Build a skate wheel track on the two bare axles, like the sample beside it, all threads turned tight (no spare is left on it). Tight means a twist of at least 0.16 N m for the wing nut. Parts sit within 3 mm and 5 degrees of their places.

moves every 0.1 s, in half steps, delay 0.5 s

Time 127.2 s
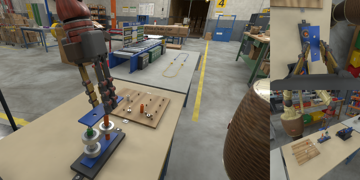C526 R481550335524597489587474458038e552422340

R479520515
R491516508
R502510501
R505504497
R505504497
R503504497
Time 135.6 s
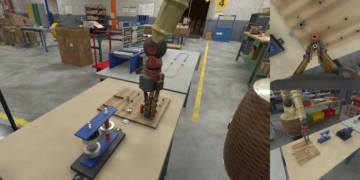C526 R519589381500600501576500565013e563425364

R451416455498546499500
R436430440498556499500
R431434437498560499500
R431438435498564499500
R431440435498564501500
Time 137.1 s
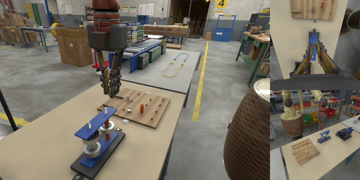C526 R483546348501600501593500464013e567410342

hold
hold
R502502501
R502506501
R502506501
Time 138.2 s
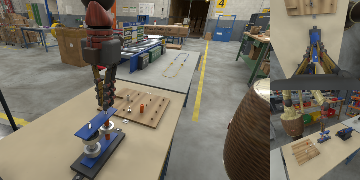C526 R480555346500600500590500457013e560416341

hold
hold
R504500501
R502506501
R502508501
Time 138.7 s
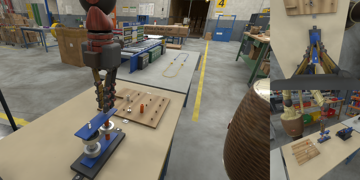C526 R481557346500600500590500457013e559417341

R502506501500506500500
R502500501499544502500
R501498502499584502500
R503500503499608502500
R503498503498612501500
R503500503498614501500
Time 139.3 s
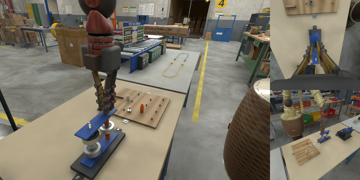C526 R481559346500600500590500457013e558418341

R503498503498614499500
R503498503500614500500
R503498503500606500500
R503498503499570502500
Re485502500
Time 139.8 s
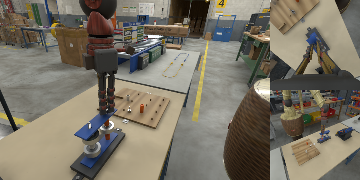C526 R481559346500600500544500410013e558418341

hold
hold
R503498503500500500513
hold
hold
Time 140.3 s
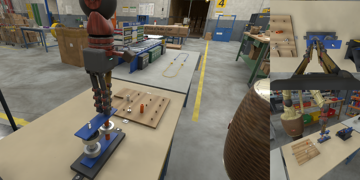C526 R481559346500600500459500409013e558418342

R503498503502502501500
hold
hold
hold
R504484499
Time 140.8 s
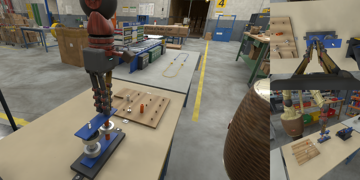C526 R481559346500600500457500410014e558418342

R504474499
R502468499
R504472499500500500474
R507480510
R514488525
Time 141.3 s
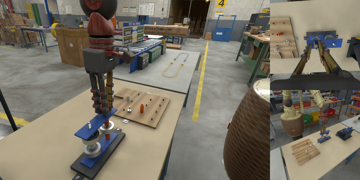C526 R481559346500600500456500410026e558418342

R518496532
R518500532
R515508521
R512514508
R524514488
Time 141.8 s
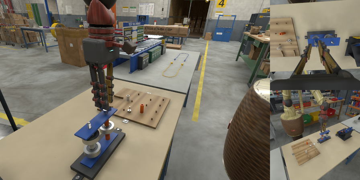C526 R482554348500600500456500410026e561414342

R537510471
R533502457
R518498453
R490496454
R472498461
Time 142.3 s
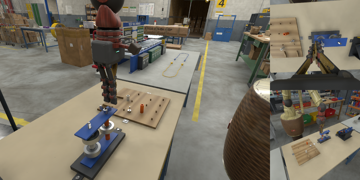C526 R485556353500600500456500410000e562414344

R456498471
R452498486
R451496505
R455496520
R465496536
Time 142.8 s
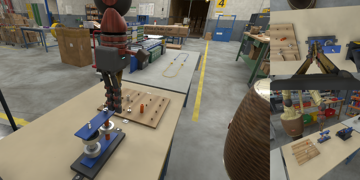C526 R488557342500600501456501410000e564413340

R477496545
R493496552
R509496550
R529496537
R544496521
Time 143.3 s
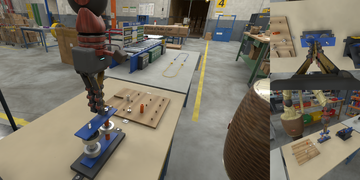C526 R475558342500600501457501410000e556419339

R552496498
R555498482
R555498474
R549496473
R533496466
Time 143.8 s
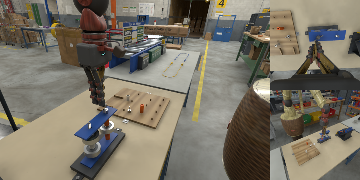C526 R476558353500600500456500410000e556419345

R514498458
R488498455
R472498461
R458496473
R451496490
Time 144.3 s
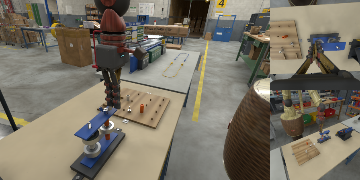C526 R489558348499600501456500410000e563414343

R450496509
R456496523
R464496538
R478496548
R498496551
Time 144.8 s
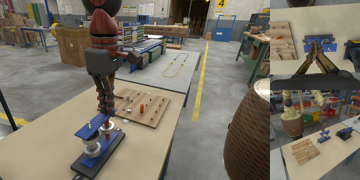C526 R483558340500600501456501410000e561416338

R513496548
R532496532
R546496515
R553496496
R552498484
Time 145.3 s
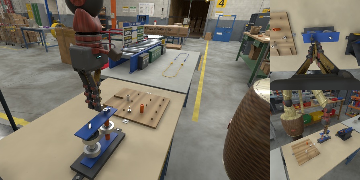C526 R473558347500600500456500410000e554420341

R536498483
R515496492
hold
hold
hold
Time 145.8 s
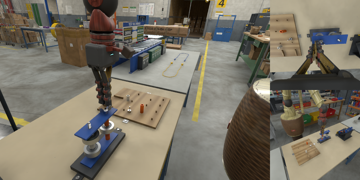C526 R481558352499600500456500410000e559417345

hold
R524496490
R538496477
R533496464
R511496455
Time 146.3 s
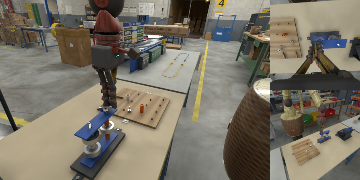C526 R484558351500600500456500410000e561416344

R483498456
R467498463
R454496479
R450496494
R451496511
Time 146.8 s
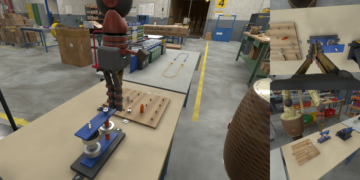C526 R490558346500600501456500410000e564413342

R459496526
R468494541
R482496549
R500496552
R515496548
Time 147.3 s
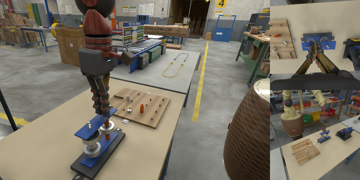C526 R478558340500600501456501410000e557418339

R535496529
R549498510
R555498489
R554498478
R554498472
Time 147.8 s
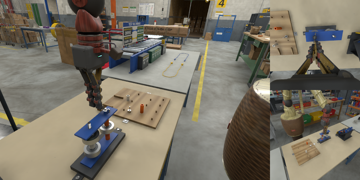C526 R474558350500600500456500410000e554421343

R548496472
R527496464
R502496457
R479498457
R464498465
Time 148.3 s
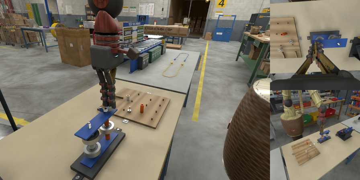C526 R486558350499600500456500410000e562415343

R454496481
R451496498
R452496515
R461496526
R473494528
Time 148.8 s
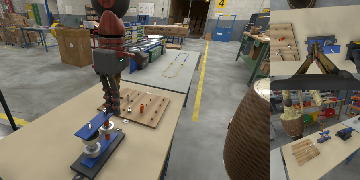C526 R487559341500600501456501410000e563414339

R490496520
R499496510
hold
hold
R504486499
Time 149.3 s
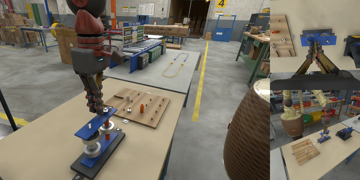C526 R475558343500600500456500410000e555420340

R506476500500498500530
R514472502
R522478502500496500500
R530488504500494500500
R532496505500494500500
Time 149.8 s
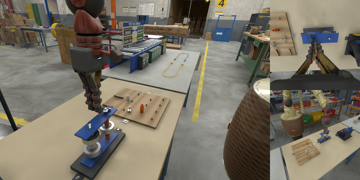C526 R474558345500600500456500410000e555420341

R528510504500494500500
R518520503
R508524500
R504520501500500500481
R504510501
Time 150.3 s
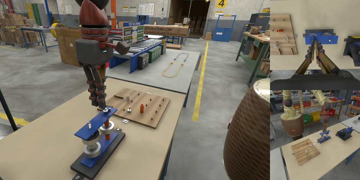C526 R478554345500600500460500409007e559417341

R504504501
R504498499
hold
hold
hold
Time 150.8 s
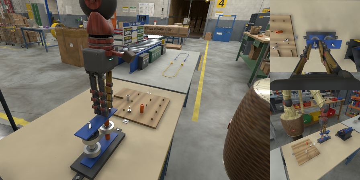C526 R481560346500600500462500408030e558418341

hold
hold
R504496501500536500495
R504496501500572500500
R504496501500590500500
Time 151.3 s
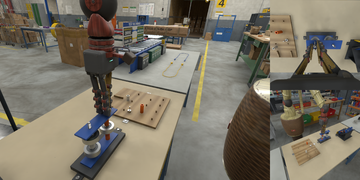C526 R481560346500600500462500408014e558418341

R504496501499590502500
R504496501499590502500
R504496501498590501500
R504496501498590499500
R504496501500590500500
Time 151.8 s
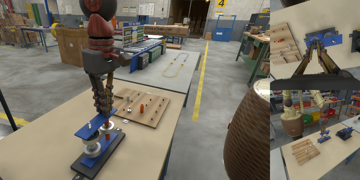C526 R481560346500600500435500424013e558418341

R504496499500584500500
R504496499499576502500
R504496499499562502500
R504496499500552500500
R504496499500540500500
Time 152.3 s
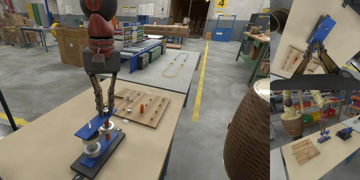C526 R481560346500600500400500493014e558418342

R504496501500528500500
R506496502499516502500
hold
R506496500500504500500
hold
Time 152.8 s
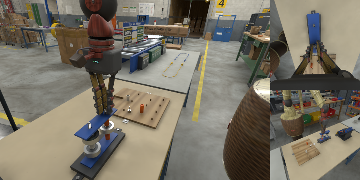C526 R481560346500600500412500547014e558418341

hold
R506496500500502500517
hold
hold
hold
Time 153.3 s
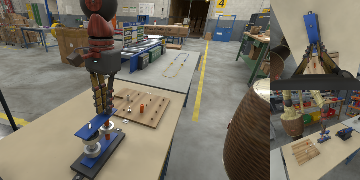C526 R481560346500600500416500555015e558418341

hold
hold
hold
hold
hold
R504486499
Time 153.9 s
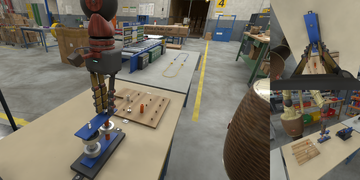C526 R481560346500600500417500555027e558418341

R504474501
R505456504502492501500
R508450509502480501495
R508454515500464500500
R512468522500450500500
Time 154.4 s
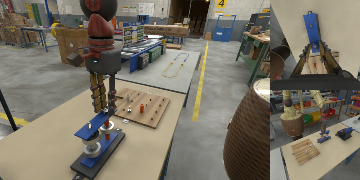C526 R481560346500600500417500556032e558418341

R513482529500440500500
R513492529500436500500
R513496529501436498500
R513498527502436501500
R513500527502434501500
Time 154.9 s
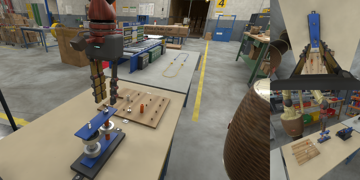C526 R482551348500600500408500540032e563413342

R515502527502434501500
R513502527500434500500
R513504527500436500500
R513506527502436499500
R514506525502434499500
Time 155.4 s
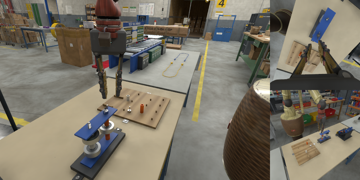C526 R485550355500600500402500479027e565412345

R514508525502434501500
R514508525500434500500
R514510525500436500500
R512510524500436500500
R512510524502434501500
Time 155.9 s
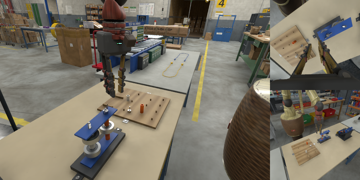C526 R487552362500600500425500434027e566412348

R514510525502434501500
R514512525502434501500
R512512524502436501500
R510512524502436501500
R512514524500434500500
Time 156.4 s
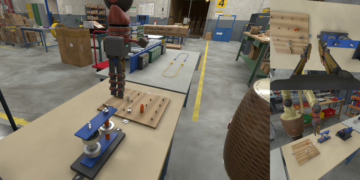C526 R490555368500600500473500404027e565413351

R512514524500434500500
R512514522502434501500
R512514522502436501500
R514514523502436499500
R512512524502434501500
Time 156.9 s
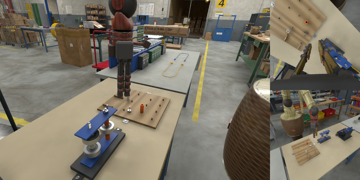C526 R492559374500600500530500405027e565415354

R512512524500434500500
R512514524500436500500
R512514524502436501500
R512518522502436501500
R513520520502438501500
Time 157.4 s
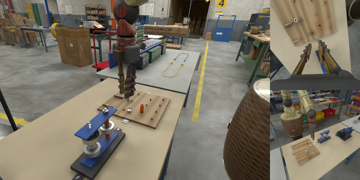C526 R494563380500600500577500437027e564417358

R511526520500446500500
R508530517500456500500
R507542510500470500500
R505550505502482501500
R504544501
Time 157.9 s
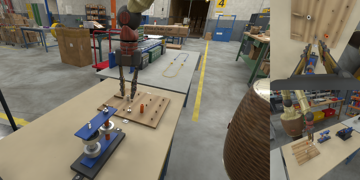C526 R497568386500600500599500488027e563419362

R502530501
R504512501
hold
R504496499
hold
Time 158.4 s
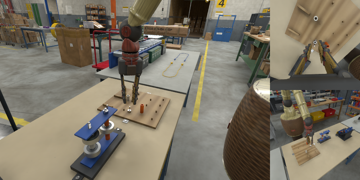C526 R498579389500600500598500518027e559425365

hold
hold
hold
hold
hold
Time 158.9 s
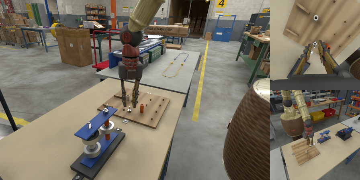C526 R498582389500600500598500518027e557428366

R502504501
R502512499500502500500
R502524499
R502530501500502500500
R502528501
R502518501499502502482
R502506499
hold
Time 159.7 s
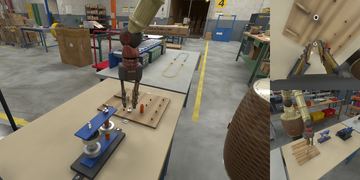C526 R498584389500600500598500517027e556429366

hold
R502496501
hold
hold
R502498501500500500495
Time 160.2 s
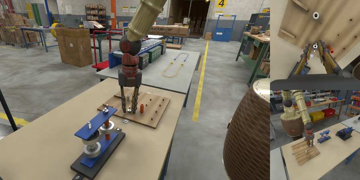C526 R498590389500600500599500516027e554433367

hold
hold
R504486499
R504474499
R502452501
R502432499
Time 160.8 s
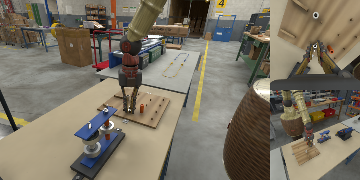C526 R498590389500600500599500516013e553433367

R500410494500502500500
R497398482501506498500
R487402459501512498500
R476412437498520499500
R471424421498524499500
R466428415498526499500
